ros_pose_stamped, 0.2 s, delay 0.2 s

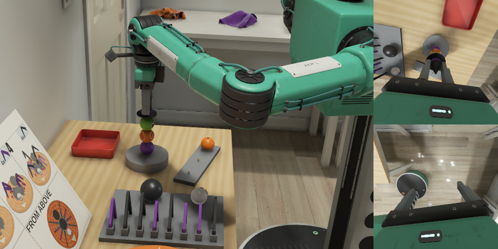R 401 -528 1154, 0 0 -100, 0 -100 0, 110. L 611 89 970, 0 0 -100, -21 -98 0, 27. Base. Camera 692 1273 1493, -14 -89 -43, -99 14 4
right_pose: {position: {x: 0.4006, y: -0.5281, z: 1.1544}, orientation: {x: -1.000, y: 0.000, z: 0.001, w: 0.001}}
right_gripper: {position: 0.1100}
left_pose: {position: {x: 0.6114, y: 0.0890, z: 0.9698}, orientation: {x: -0.994, y: 0.105, z: 0.002, w: 0.001}}
left_gripper: {position: 0.0273}
base: {forward: 0.0000, left: 0.0000, turn_left: 0.000}

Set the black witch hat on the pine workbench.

right_pose: {position: {x: 0.4009, y: -0.5281, z: 1.1542}, orientation: {x: -1.000, y: 0.000, z: 0.000, w: 0.000}}
left_pose: {position: {x: 0.6078, y: 0.0724, z: 0.9907}, orientation: {x: -0.994, y: 0.105, z: 0.001, w: 0.001}}
left_gripper: {position: 0.0198}
